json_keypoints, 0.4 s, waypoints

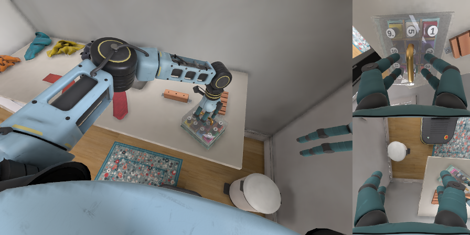R 315 -367 292, 0 0 -100, 0 100 0, 112, tips 19 -66 131, 19 66 131, -19 66 131, -19 -66 131. L 465 -58 111, -10 1 -99, 82 -57 -9, 48, tips 19 33 132, 19 -30 131, -19 -30 131, -19 30 131. Base. Camera 119 -13 637, 51 14 -85, 23 -97 -2
{"right": {"points": [315.1, -367.2, 411.7, 314.7, -432.8, 291.5, 314.5, -301.1, 291.8], "thumb": [18.6, -65.9, 131.1], "index": [18.6, 65.8, 131.2], "middle": [-18.6, 65.8, 131.2], "ring": [-18.6, -65.8, 131.2]}, "left": {"points": [477.7, -58.4, 230.0, 493.2, -76.8, 107.6, 437.8, -38.5, 113.6], "thumb": [18.6, 33.5, 131.7], "index": [18.6, -30.3, 130.8], "middle": [-18.6, -29.9, 131.4], "ring": [-18.6, 30.1, 131.2]}, "base": [0.0, 0.0, 0.000]}

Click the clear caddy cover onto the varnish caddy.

{"right": {"points": [315.7, -367.2, 411.6, 315.2, -432.7, 291.4, 315.1, -301.0, 291.8], "thumb": [18.6, -65.8, 131.2], "index": [18.6, 65.7, 131.2], "middle": [-18.6, 65.7, 131.2], "ring": [-18.6, -65.7, 131.2]}, "left": {"points": [478.7, -58.4, 268.3, 492.7, -76.3, 145.9, 438.5, -38.7, 152.1], "thumb": [18.6, 31.3, 131.2], "index": [18.6, -30.6, 130.6], "middle": [-18.6, -30.1, 130.9], "ring": [-18.6, 30.2, 130.8]}, "base": [0.1, 0.1, 0.000]}
